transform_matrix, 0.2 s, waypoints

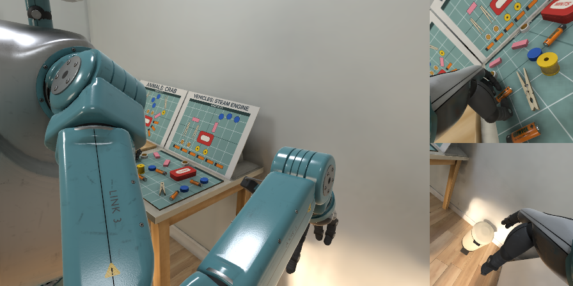R 351 -444 884, 0 0 -100, 100 0 0, 96, tips 15 -12 123, 21 106 124, 4 106 125. L 438 386 745, 0 0 -100, -100 -9 0, 13, tips 17 -27 106, 18 -67 108, 6 -44 74. Base. Camera -80 -613 1242, 67 66 -34, 71 -70 4
right matrix: 0.000 1.000 0.002 0.351 1.000 0.000 -0.001 -0.444 -0.001 0.002 -1.000 0.884; gripper: 0.096; thumb: 0.015 -0.012 0.123; index: 0.021 0.106 0.124; middle: 0.004 0.106 0.125
left matrix: 0.093 -0.996 -0.002 0.438 -0.996 -0.093 0.001 0.386 -0.001 0.002 -1.000 0.745; gripper: 0.013; thumb: 0.017 -0.027 0.106; index: 0.018 -0.067 0.108; middle: 0.006 -0.044 0.074
base: 0.000 0.000 0.000

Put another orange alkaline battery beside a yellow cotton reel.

right matrix: -0.001 1.000 0.000 0.351 1.000 0.001 -0.001 -0.445 -0.001 0.000 -1.000 0.884
left matrix: 0.093 -0.996 -0.001 0.438 -0.996 -0.093 0.001 0.386 -0.001 0.001 -1.000 0.741; gripper: 0.003; thumb: 0.018 -0.033 0.107; index: 0.018 -0.057 0.108; middle: 0.006 -0.043 0.074
